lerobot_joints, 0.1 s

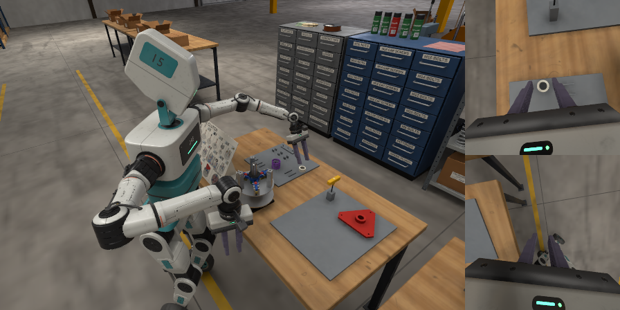R joints 129 66 -121 114 -75 89 -77, 399 -328 1028, 0 0 -100, -86 -50 0, 30. L joints 86 56 -108 51 -57 56 -55, 605 466 866, 32 -27 -91, -64 -77 1, 51. Torso joints 384. Base. Camera 579 -878 1789, -24 80 -56, 97 25 -5
{"right_j1.pos": 129.0, "right_j2.pos": 66.4, "right_j3.pos": -121.5, "right_j4.pos": 113.6, "right_j5.pos": -74.7, "right_j6.pos": 88.5, "right_j7.pos": -77.3, "right_grip.pos": 23, "left_j1.pos": 85.9, "left_j2.pos": 55.7, "left_j3.pos": -107.8, "left_j4.pos": 51.2, "left_j5.pos": -56.7, "left_j6.pos": 56.4, "left_j7.pos": -55.1, "left_grip.pos": 40, "t1.pos": 384.1, "forward.pos": 0.0, "left.pos": 0.0, "turn_left.pos": 0.0}

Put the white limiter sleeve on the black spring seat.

{"right_j1.pos": 129.0, "right_j2.pos": 66.3, "right_j3.pos": -121.5, "right_j4.pos": 113.6, "right_j5.pos": -74.7, "right_j6.pos": 88.6, "right_j7.pos": -77.3, "right_grip.pos": 23, "left_j1.pos": 84.8, "left_j2.pos": 55.4, "left_j3.pos": -107.6, "left_j4.pos": 50.8, "left_j5.pos": -56.4, "left_j6.pos": 55.1, "left_j7.pos": -55.4, "left_grip.pos": 40, "t1.pos": 384.1, "forward.pos": 0.0, "left.pos": 0.0, "turn_left.pos": 0.0}
